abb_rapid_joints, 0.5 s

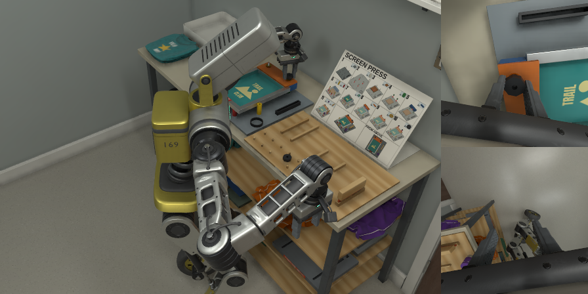R joints 98 90 -73 121 -76 111 90, 298 -389 1056, 0 0 -100, -83 -56 0, 60. L joints 45 75 -38 70 -102 93 93, 405 575 900, 0 -1 -100, -97 -23 0, 31. Torso joints 395. Base. Camera 52 -1179 2051, 2 75 -66, 100 -3 -1
T_ROB_R: MoveAbsJ [98.1,90.5,-73.3,121.5,-76.4,111.3,89.8], vmax, fine, tool0;
T_ROB_R: g_MoveTo 59.8;
T_ROB_L: MoveAbsJ [44.7,74.8,-38.0,70.1,-102.4,93.3,93.3], vmax, fine, tool0;
T_ROB_L: g_MoveTo 31.0;
Set_torso [394.8];
Set_base [0.0,0.0,0.0];

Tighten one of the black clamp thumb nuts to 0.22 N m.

T_ROB_L: MoveAbsJ [46.4,75.0,-40.3,69.9,-101.9,93.0,28.3], vmax, fine, tool0;
T_ROB_L: g_MoveTo 25.9;
